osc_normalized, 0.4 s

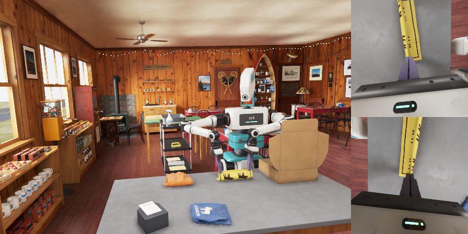R 407 -351 71, 5 14 -99, 100 0 5, 2. L 406 -139 71, 4 -14 -99, -100 0 -4, 2. Base. Camera 1912 -830 672, -98 12 -13, 12 99 -4

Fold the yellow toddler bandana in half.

[0.134, -0.003, -0.186, -0.002, 0.040, -0.005, 0.92, 0.131, 0.002, -0.183, 0.000, 0.036, -0.002, 1.00, 0.000, 0.000, 0.000]
